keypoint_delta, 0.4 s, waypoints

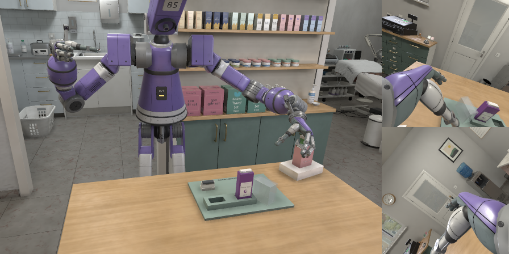R -367 105 1006, 94 4 -35, -35 -3 -94, 96, tips 15 -12 123, 21 106 124, 4 106 125, -13 107 122. L 372 421 941, -62 62 -48, -61 0 79, 92, tips 15 7 125, 24 -101 126, 6 -101 125, -10 -40 66. Base. Camera 1438, 1 35 94, 100 -3 0

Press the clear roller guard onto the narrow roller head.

L455555458492489491504489489t500501500i500500500m500499500r500500500 B500500500
